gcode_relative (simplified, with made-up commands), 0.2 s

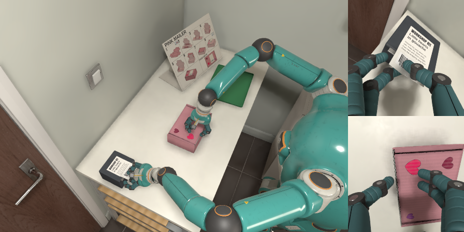R 527 43 912, 10 5 -99, 99 -1 10, 39, tips 0 -29 145, 12 27 146, -12 27 146. L 700 355 888, 79 0 -62, 34 -84 43, 10, tips 0 3 143, 12 -37 147, -12 -10 145. Base. Camera 321 694 1880, 28 -56 -78, -90 -45 0

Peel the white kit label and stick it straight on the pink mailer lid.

T1 G91 G1 X3.1 Y-1.6 Z0.7 A0.3 B-0.1 C-2.0 S33.3
T1 M100 (thumb) 0.0 3.7 0.0
T1 M100 (index) 0.0 -3.6 0.1
T1 M100 (middle) 0.0 -4.9 0.0
T2 G91 G1 X0.0 Y-0.1 Z0.5 A0.0 B0.0 C0.0 S0.0
